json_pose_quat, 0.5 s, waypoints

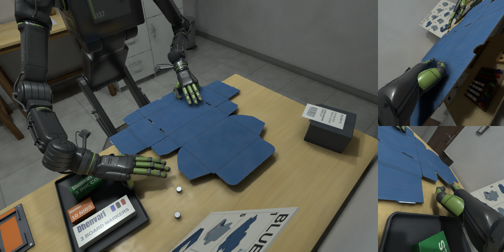R 582 -282 762, 25 18 -95, 55 78 30, 46, tips 52 87 76, 27 143 96, 4 153 101, -18 145 97, -18 39 54. L 398 107 739, 43 -7 -90, -79 47 -41, 46, tips 51 -87 76, 26 -143 98, 4 -154 102, -17 -145 98, -18 -39 54. Base. Camera 965 -391 1327, -55 47 -70, 68 73 -5
{"right": {"position": [0.582, -0.282, 0.762], "rotation": [0.094, 0.305, 0.939, 0.128], "gripper": 0.046, "thumb": [0.052, 0.087, 0.076], "index": [0.027, 0.143, 0.096], "middle": [0.004, 0.153, 0.101], "ring": [-0.018, 0.145, 0.097], "little": [-0.018, 0.039, 0.054]}, "left": {"position": [0.398, 0.107, 0.739], "rotation": [0.171, -0.497, 0.839, -0.140], "gripper": 0.046, "thumb": [0.051, -0.087, 0.076], "index": [0.026, -0.143, 0.098], "middle": [0.004, -0.154, 0.102], "ring": [-0.017, -0.145, 0.098], "little": [-0.018, -0.039, 0.054]}, "base": [0.000, 0.000, 0.000]}

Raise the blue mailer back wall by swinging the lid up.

{"right": {"position": [0.610, -0.247, 0.753], "rotation": [0.094, 0.280, 0.945, 0.140], "gripper": 0.047, "index": [0.027, 0.144, 0.096]}, "left": {"position": [0.403, 0.107, 0.729], "rotation": [0.223, -0.488, 0.825, -0.176], "gripper": 0.050, "thumb": [0.054, -0.087, 0.074], "index": [0.028, -0.150, 0.089], "middle": [0.005, -0.156, 0.098], "ring": [-0.018, -0.148, 0.094], "little": [-0.019, -0.040, 0.056]}}
